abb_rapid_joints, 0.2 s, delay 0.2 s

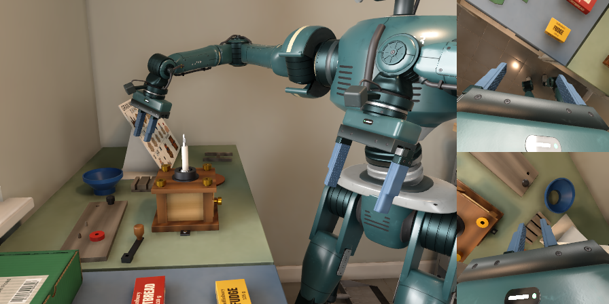R joints 70 106 -77 109 -102 70 -11, 336 -584 202, 23 -23 -95, 27 -92 29, 30. L joints 89 40 -84 136 -105 90 75, 350 93 232, 30 -11 -95, -34 -94 0, 102. Torso joints 436. Base. Camera 845 333 444, -66 -70 -28, -73 68 0
T_ROB_R: MoveAbsJ [70.3,105.8,-77.2,108.5,-101.9,70.1,-11.1], vmax, fine, tool0;
T_ROB_R: g_MoveTo 30.3;
T_ROB_L: MoveAbsJ [88.6,40.3,-84.3,136.0,-105.0,89.6,75.0], vmax, fine, tool0;
T_ROB_L: g_MoveTo 101.6;
Set_torso [435.7];
Set_base [0.0,0.0,0.0];

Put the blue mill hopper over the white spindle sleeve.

T_ROB_R: MoveAbsJ [64.5,79.6,-77.5,80.4,-119.2,80.1,12.1], vmax, fine, tool0;
Set_base [-0.1,0.0,0.0];
